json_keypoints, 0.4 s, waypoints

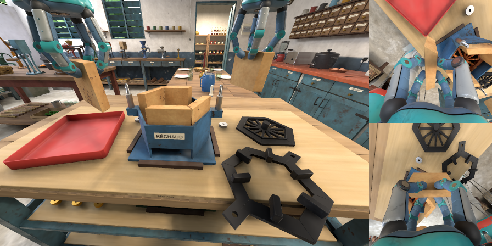R 506 -111 257, 0 0 -100, -98 22 0, 24, tips 0 -19 121, 20 0 121, 0 18 121, -18 0 121. L 383 212 236, 0 0 -100, 97 23 0, 25, tips 0 19 120, 18 0 120, 0 -19 120, -19 0 121. Base. Head 6 32. Camera 166 9 270, 85 8 -53, 10 -100 0
{"right": {"points": [505.8, -110.9, 377.5, 527.8, -115.9, 257.6, 484.8, -106.3, 257.4], "thumb": [0.0, -19.1, 120.5], "index": [19.6, 0.0, 121.4], "middle": [0.0, 18.3, 121.3], "ring": [-17.9, 0.0, 120.9]}, "left": {"points": [383.3, 211.4, 356.3, 405.0, 216.6, 236.2, 361.2, 206.4, 236.3], "thumb": [0.0, 19.5, 120.2], "index": [18.4, 0.0, 120.4], "middle": [0.0, -18.9, 120.5], "ring": [-19.5, 0.0, 120.7]}, "base": [0.0, 0.0, 0.000], "head": [0.100, 0.551]}

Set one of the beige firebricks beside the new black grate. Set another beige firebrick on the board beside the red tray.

{"right": {"points": [487.1, -250.8, 319.3, 501.7, -254.4, 199.4, 472.9, -248.0, 199.3], "thumb": [0.0, -2.6, 110.8], "index": [-8.4, 2.0, 102.4], "middle": [1.0, -9.7, 102.3], "ring": [8.1, 2.0, 104.0]}, "left": {"points": [319.9, 300.7, 269.0, 330.3, 310.8, 149.0, 307.7, 290.7, 149.1], "thumb": [0.0, 5.5, 113.2], "index": [-6.6, -2.0, 104.4], "middle": [-1.0, 7.1, 103.5], "ring": [7.5, -2.0, 103.7]}, "base": [-0.3, 0.0, 0.000]}
